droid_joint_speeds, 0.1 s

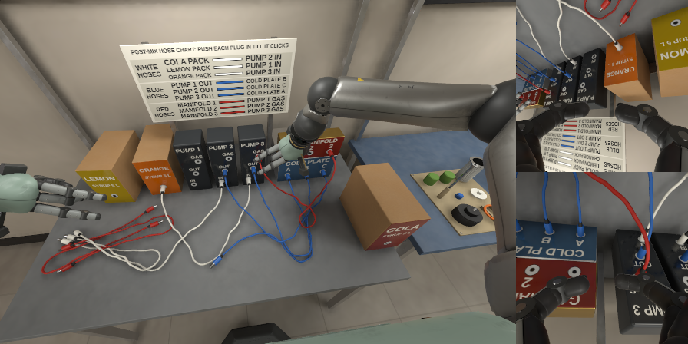R joints 98 39 -103 102 -67 -15 50, 626 -171 229, 40 6 -91, -19 98 -2, 25, tips 0 -22 129, 23 103 129, 0 21 130, -23 102 129. L joints 91 99 -84 124 -54 10 -5, 492 387 331, 54 -39 -74, 58 82 -1, 26, tips 0 23 129, 23 -102 129, 0 -21 130, -23 -103 129. Torso joints 813. Base. Camera 132 -9 738, 66 -9 -74, -13 -99 0

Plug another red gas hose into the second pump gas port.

[-0.01, -0.31, 0.02, 0.03, 0.05, -0.15, 0.19, 0.80, 0.000, 0.000, 0.000, 0.000, 0.000, 0.000, 0.000, 0.000, 0.000, 0.000, 0.000, 0.000, 0.01, 0.00, 0.01, 0.01, -0.01, 0.00, 0.01, 0.79, 0.000, 0.000, 0.000, 0.000, 0.000, 0.000, 0.000, 0.000, 0.000, 0.000, 0.000, 0.000, -0.003, 0.000, 0.000, 0.00]
